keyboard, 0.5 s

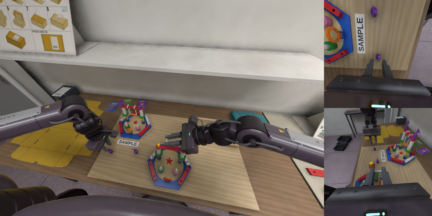R 26 432 216, -83 54 13, 15 0 99, 21. L -283 545 239, 0 100 0, -19 0 -98, 24. Base. Camera 620, 0 73 69, 100 0 0

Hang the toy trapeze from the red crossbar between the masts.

R> d1 x21 L> d1 s1
